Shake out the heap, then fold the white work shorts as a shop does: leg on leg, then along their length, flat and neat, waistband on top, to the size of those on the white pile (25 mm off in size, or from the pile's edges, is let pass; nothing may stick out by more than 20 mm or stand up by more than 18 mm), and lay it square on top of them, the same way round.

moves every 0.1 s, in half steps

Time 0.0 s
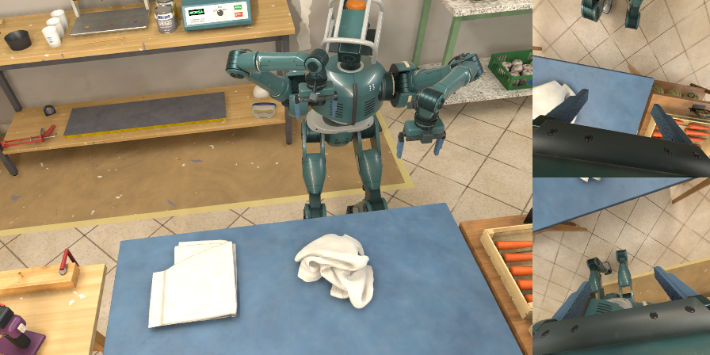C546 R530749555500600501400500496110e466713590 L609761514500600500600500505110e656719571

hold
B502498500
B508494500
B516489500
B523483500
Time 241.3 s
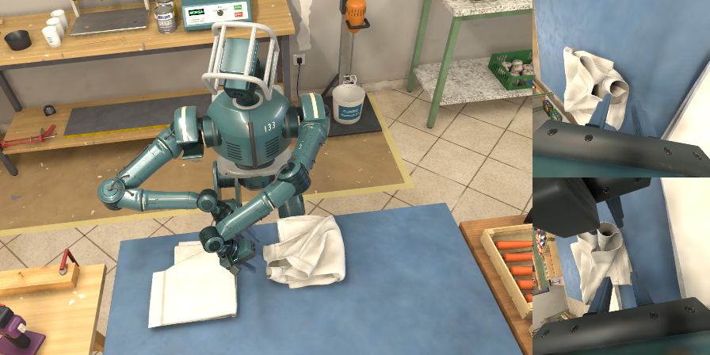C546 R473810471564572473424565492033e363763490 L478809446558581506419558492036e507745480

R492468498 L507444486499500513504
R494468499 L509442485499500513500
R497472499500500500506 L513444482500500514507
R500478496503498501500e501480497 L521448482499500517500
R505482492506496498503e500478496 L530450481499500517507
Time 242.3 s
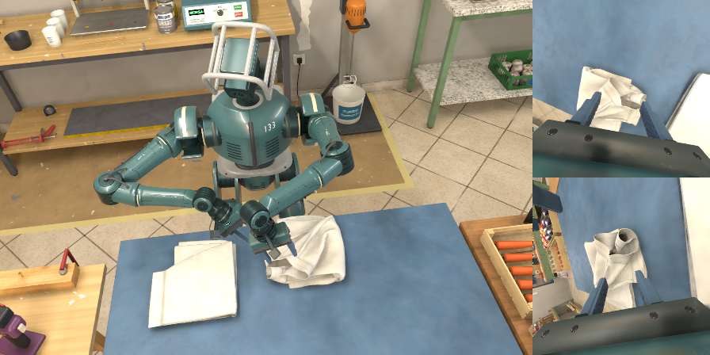C546 R476799465567572482426567492049e364753488 L498780435529596502405529491068e538727480

R516490478506496498500 L566466481499500517504
R518492476506494498500 L561474484501500516500
R518496476508492497500 L558478487499500513503
R520496475508492497500 L556480488499500510500
R522496474508494497500 L556482490499500510503e542492518
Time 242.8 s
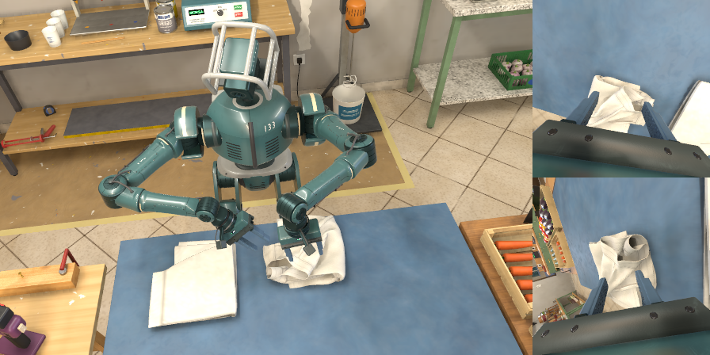C546 R481797458570571491428569493049e369753483 L514774431516599502402516491078e555725484

R522496474506494498500 L552486493499500510500
R522498474506494498500 L546490494500500507500
R518498476506496498500 L540494496499500506500
R514498481505496497500 L531498497499500506500
R510500489 L521498499
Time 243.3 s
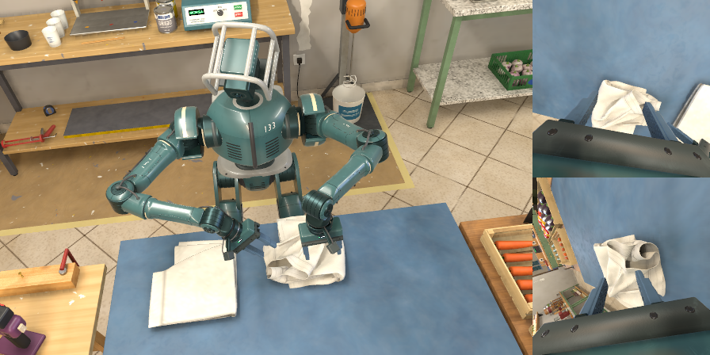C546 R486796453571570498430571493049e375755479 L525772430509600501401509491078e564725489

R505500492 L512500500501498502503
R502500496500500500500
L502500499500500500500
L500500500
hold
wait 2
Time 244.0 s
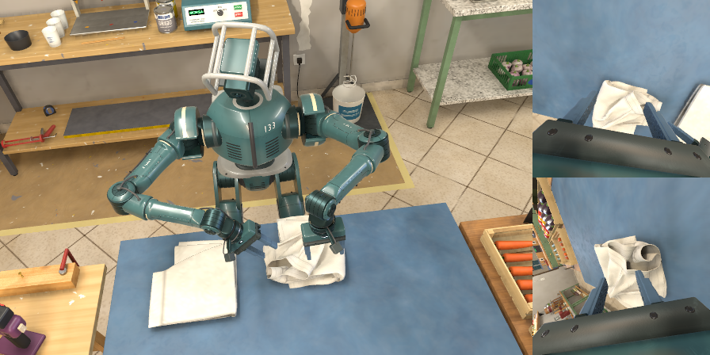C546 R486797452571570498430571493049e376755479 L526772430509600501401509490081e565725489

R502502499500496500500
R505506497501492502497
R510512494503486501500
R515518490503482501497
R518522491503476501500
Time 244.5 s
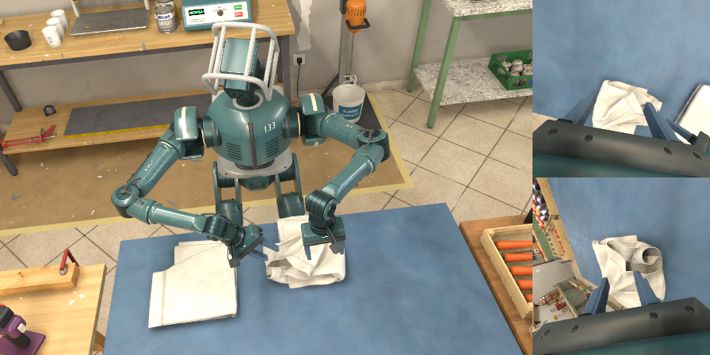C546 R488799451571570506431571487043e380758477 L526772430509600501401509490081e565725489

R520522494504474500497
R521524496504472500500
R521524499503472501497
R521522503503472501500
R522522505504474502500
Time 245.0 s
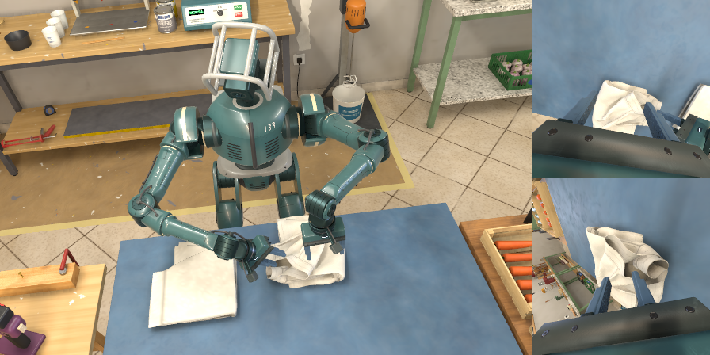C546 R494805450567570525435572473037e392764473 L526772429509600501401509490081e565725489

R520524506503484501500
R522526508502492499500
R523524509e519506497
R522520512
R523516514
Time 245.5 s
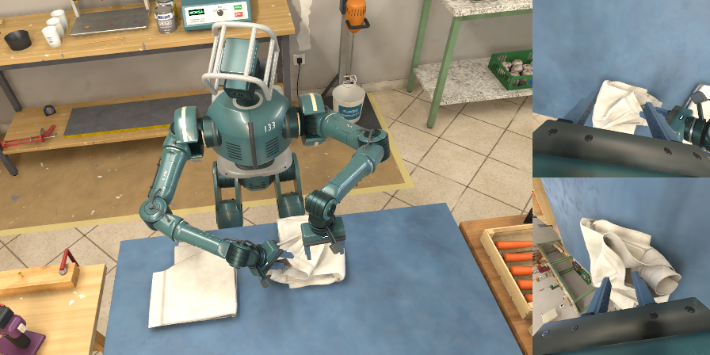C546 R500812452564569534439572468037e400767471 L526771430509600501401509490081e565725489

R522514512
R521512510
R519510511
R519510511
R518508510
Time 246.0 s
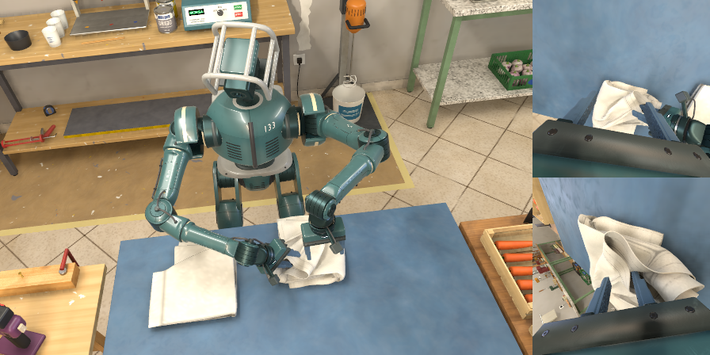C546 R506815456564569534439572468037e404769471 L526772430509600501401509490081e565725489

R517506508
R514504507
R510502505
R507500503500500500492
R500500500
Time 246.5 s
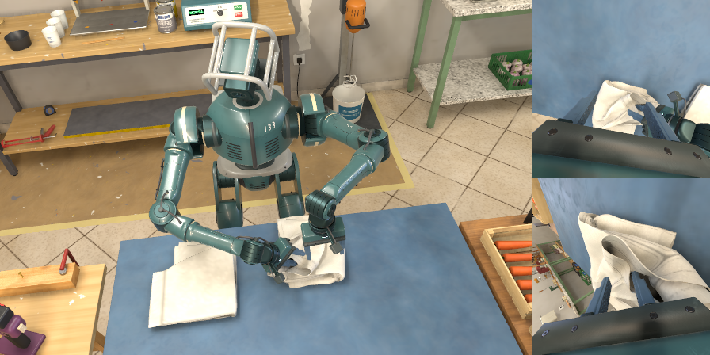C546 R509816457564569534438572468034e406770471 L526772430509600501401509490081e565725489

R496502498500500500487
R494504499
R496504498500500500493
R496502498
R495502496500500500494
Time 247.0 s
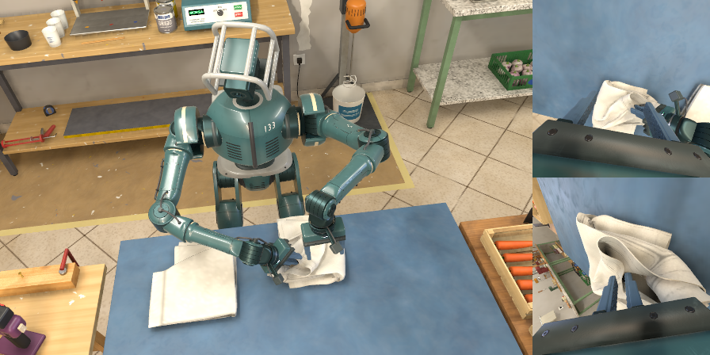C546 R508817457564570534438572468014e405770471 L526772430509600501401509490081e565725489

R493504497
R494504499500500500495
R494504499
R496504498
R496502498
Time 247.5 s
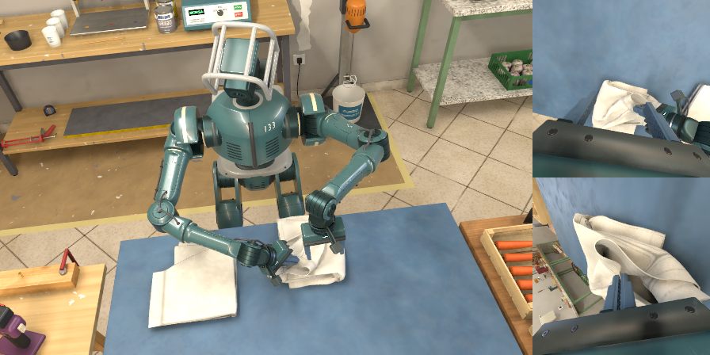C546 R507818456564570534439572467002e404771471 L526772430509600501401509490081e565725489

R499500498
hold
hold
hold
R498498501500502500500
R495494503500504500500
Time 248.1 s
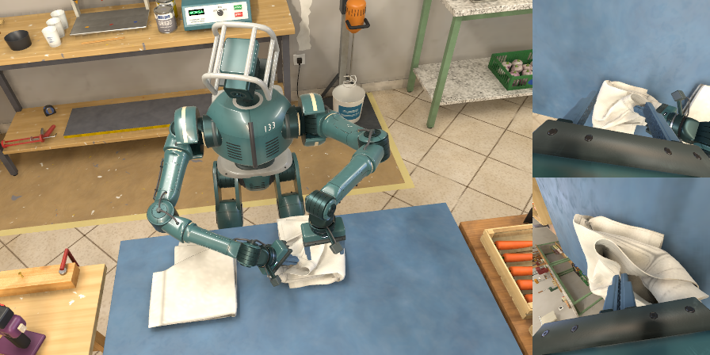C546 R506817456564570533438572468002e404770471 L526772430509600501401509490081e565725489

R490492506500508500500
R488488510500512500500
R485486514500514500500
R484484515500516500500
R481486515500518500500
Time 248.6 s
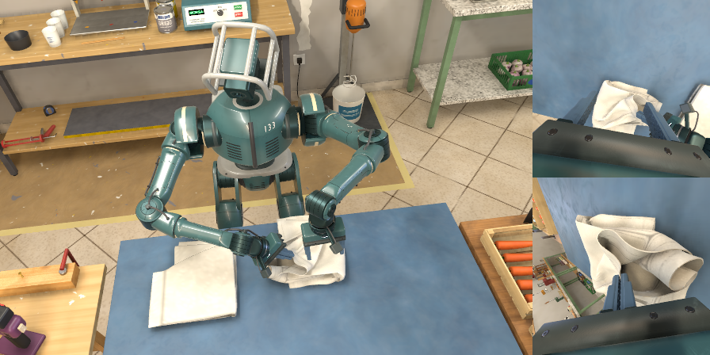C546 R502814459567570524434572476002e396768472 L526772430509600501401509490081e565725489

R481488515500518500500
R483492514501518502500e468478506
R483494514501518502500e468474506
R483494514500518500500
R481496515500516500500
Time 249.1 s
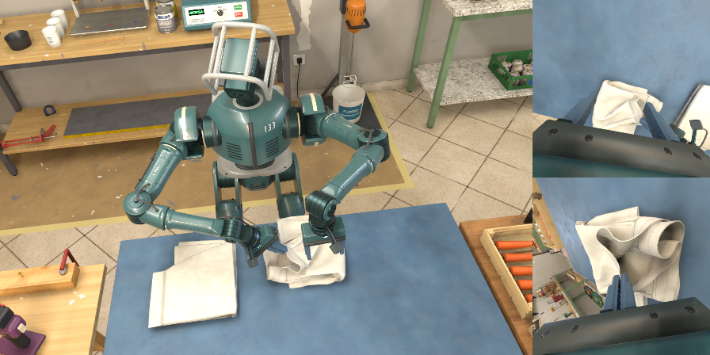C546 R497812463570570512431571488002e387762474 L526772430509600501401509490081e565725489

R481500515501516502500
R483500514500516500500
R484504515500516500500
R483504514500514500500
R484506512500514500500
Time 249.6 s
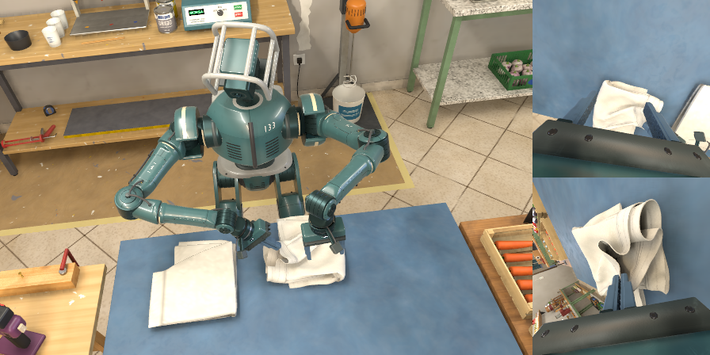C546 R492812467571570502430571498002e380759477 L526772430509600501401509490081e565725489

R484508512501516502500e485492507
R484510515501516502500e484496508
R483512514500514500500e483506511
R484516515500514500500e484518512
R484514512500516500500e484518512
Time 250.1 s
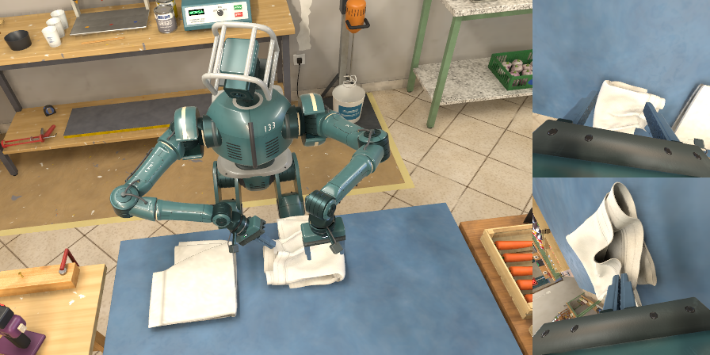C546 R488816471570571492430571508002e376760480 L526772430509600501401509490081e565725489

R488514510500514500500
R489514509500512500500
R492510505500508500500
R495506503500506500500
hold
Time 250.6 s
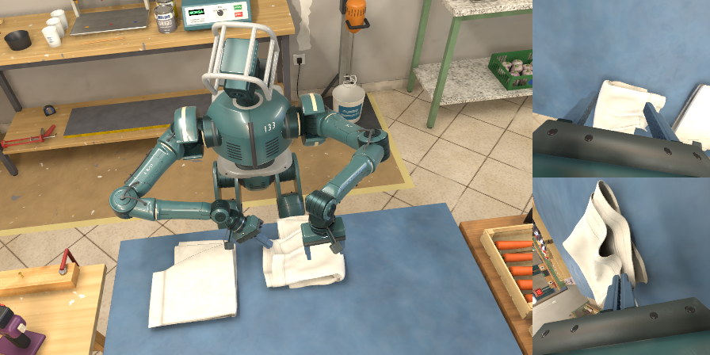C546 R486818473569571486431571514002e373765482 L526772430509600501401509490081e565725489

hold
hold
R498500501500498500500
R496502505500494500500
R495504508500492500500
R497504509500492500500
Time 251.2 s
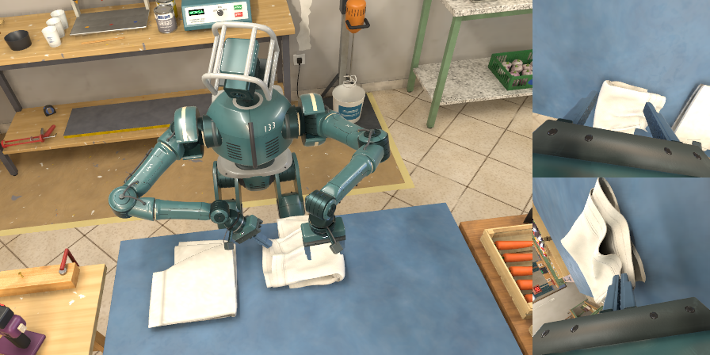C546 R485819474570571489430571511002e373764482 L526772430509600501401509490081e565725489

R497504509500490500500
R495504510501490502500
R495502510503490501500
R497502509502490499500
R495504508500492500500
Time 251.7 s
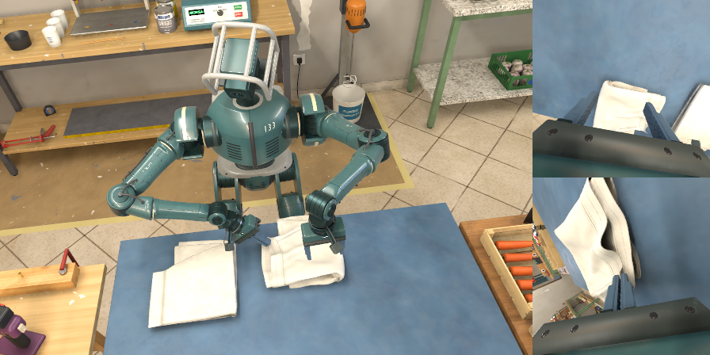C546 R484819476571571495430571505002e372762482 L526772430509600501401509490081e565725489

R497504507500494500500
R498500504500496500500
hold
hold
hold
R500500500500500500510
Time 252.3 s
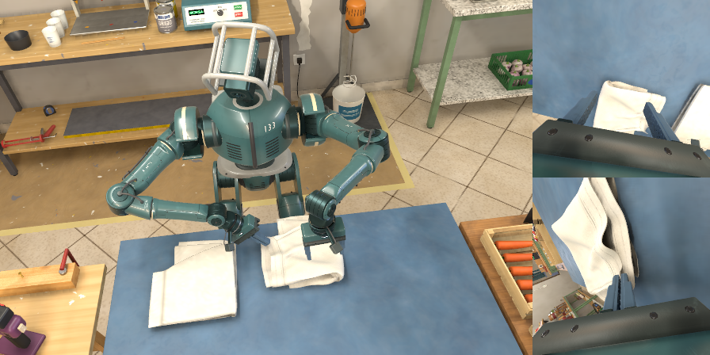C546 R483820477571571497430571503002e372761482 L526772430509600501401509490081e565725489

R500500500500500500508
hold
hold
R500500500500500500505
hold
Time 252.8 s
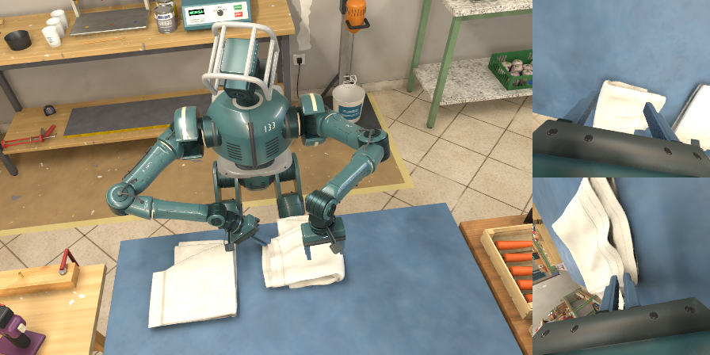C546 R483820477571571497430571503010e372761483 L526772430509600501401509490081e565725489

hold
hold
hold
R497500499
R493500500
R486500500
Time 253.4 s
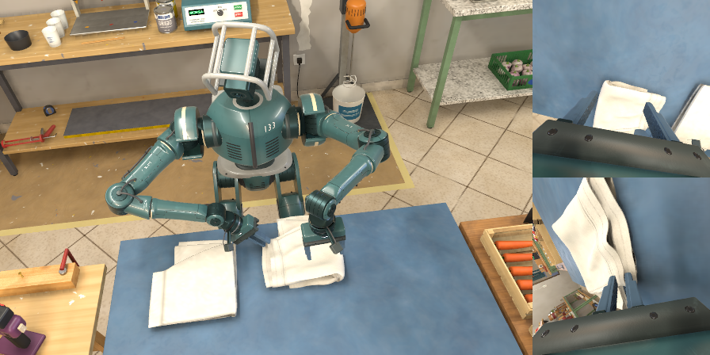C546 R483820477571571497429571503015e371761483 L526772430509600501401509490081e565725489

R478498500
R473496498
R473496498498500501503e480478513
R480494499499498503500e490478506
R488488500499496506507e498482501
